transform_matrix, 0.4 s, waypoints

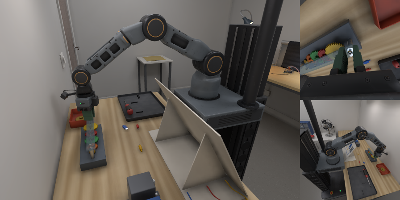R 624 -15 98, -1 0 -100, -29 -96 0, 16. Base. Camera 566 717 498, -26 -86 -43, -96 29 -1
matrix: 0.957 -0.288 -0.007 0.624 -0.288 -0.957 0.002 -0.015 -0.008 0.000 -1.000 0.098; gripper: 0.016
base: 0.000 0.000 0.000

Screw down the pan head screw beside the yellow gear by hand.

matrix: 0.950 -0.311 -0.007 0.624 -0.311 -0.950 0.003 -0.015 -0.008 0.000 -1.000 0.098; gripper: 0.007
